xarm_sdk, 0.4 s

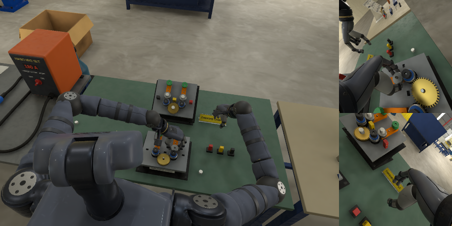R 620 -323 133, 0 0 -100, 94 34 0, 48, tips 15 15 124, 24 78 126, 6 78 125, -10 40 65, -21 39 59. L 458 -122 87, -2 -1 -100, -25 97 -1, 29, tips 15 -23 124, 25 -67 126, 6 -67 125, -10 -43 56, -22 -42 51. Base. Camera -96 -145 938, 67 7 -74, 15 -99 4
right.set_servo_cartesian([620.0, -322.6, 133.1, 179.8, 0.0, 110.0])
right.set_gripper_position(425)
right.move_thumb(15.3, 15.4, 124.3)
right.move_index(24.2, 78.4, 125.7)
right.move_middle(6.4, 78.4, 125.1)
right.move_ring(-9.8, 39.7, 65.5)
right.move_little(-21.4, 39.3, 59.4)
left.set_servo_cartesian([458.2, -122.0, 86.9, -179.6, -1.1, -165.4])
left.set_gripper_position(253)
left.move_thumb(15.2, -22.9, 124.3)
left.move_index(24.8, -66.5, 125.7)
left.move_middle(5.6, -66.5, 124.9)
left.move_ring(-10.1, -42.6, 55.7)
left.move_little(-22.0, -41.9, 51.0)
base.move(0.0, 0.0, 0.0)

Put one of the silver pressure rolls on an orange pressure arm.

right.set_servo_cartesian([620.1, -322.6, 133.0, 179.8, 0.0, 110.0])
right.set_gripper_position(428)
right.move_thumb(15.4, 14.7, 124.3)
right.move_index(23.4, 78.8, 124.8)
right.move_ring(-9.9, 39.9, 65.1)
right.move_little(-21.3, 39.2, 59.1)
left.set_servo_cartesian([458.3, -122.1, 85.6, -179.6, -1.1, -165.4])
left.set_gripper_position(331)
left.move_thumb(15.4, -17.9, 124.5)
left.move_index(24.9, -71.5, 126.0)
left.move_middle(5.6, -71.4, 125.2)
left.move_ring(-10.2, -42.8, 55.3)
left.move_little(-21.5, -41.9, 51.2)
